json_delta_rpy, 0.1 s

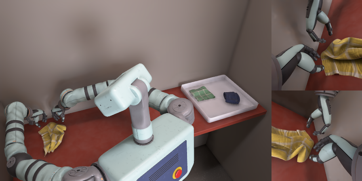R 630 102 64, -1 0 -100, 90 44 -1, 22, tips 13 23 104, 17 57 105, 4 57 106. L 671 187 62, 0 0 -100, -48 87 0, 26, tips 12 -20 104, 18 -59 105, 4 -59 105. Base. Camera -280 326 947, 59 -50 -63, -65 -76 -1

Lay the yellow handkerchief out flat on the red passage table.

{"right": {"position": {"x": 1.1, "y": 1.2, "z": -12.4}, "rotation": {"roll": -0.2, "pitch": -0.5, "yaw": -0.5}}, "left": {"position": {"x": 0.3, "y": 0.9, "z": -12.4}}}
